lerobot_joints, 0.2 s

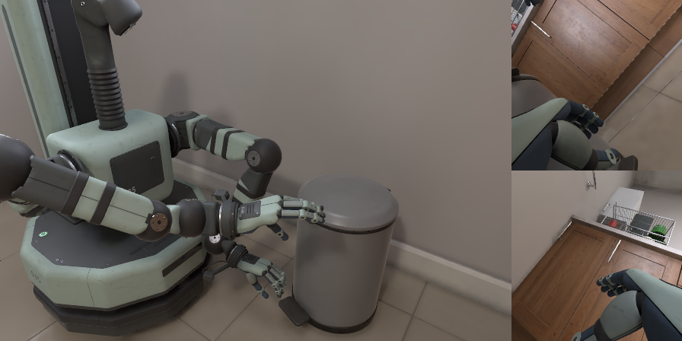R joints 131 25 39 113 -22 44 -44, 585 13 452, 60 58 -55, 61 12 78, 81, tips 12 -11 103, 18 89 104, 3 89 106, -11 90 102. L joints 95 0 13 118 -52 103 -60, 475 95 135, 60 4 -80, -79 -9 -60, 35, tips 13 -16 104, 17 -63 105, 3 -63 105, -11 -64 102. Torso joints 23. Camera 833 -461 841, -52 71 -47, 81 59 0
{"right_j1.pos": 131.1, "right_j2.pos": 25.2, "right_j3.pos": 38.5, "right_j4.pos": 113.2, "right_j5.pos": -21.6, "right_j6.pos": 43.5, "right_j7.pos": -43.8, "right_grip.pos": 100, "right_thumb_x.pos": 12.5, "right_thumb_y.pos": -10.6, "right_thumb_z.pos": 103.2, "right_index_x.pos": 17.6, "right_index_y.pos": 89.1, "right_index_z.pos": 104.2, "right_middle_x.pos": 3.0, "right_middle_y.pos": 89.4, "right_middle_z.pos": 105.6, "right_ring_x.pos": -10.6, "right_ring_y.pos": 90.3, "right_ring_z.pos": 101.9, "left_j1.pos": 95.4, "left_j2.pos": -0.3, "left_j3.pos": 13.4, "left_j4.pos": 117.6, "left_j5.pos": -51.6, "left_j6.pos": 102.7, "left_j7.pos": -60.3, "left_grip.pos": 44, "left_thumb_x.pos": 12.6, "left_thumb_y.pos": -15.5, "left_thumb_z.pos": 104.2, "left_index_x.pos": 17.3, "left_index_y.pos": -63.2, "left_index_z.pos": 105.1, "left_middle_x.pos": 3.2, "left_middle_y.pos": -63.1, "left_middle_z.pos": 105.4, "left_ring_x.pos": -10.6, "left_ring_y.pos": -63.6, "left_ring_z.pos": 102.4, "t1.pos": 23.4}

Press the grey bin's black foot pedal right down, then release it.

{"done": true}
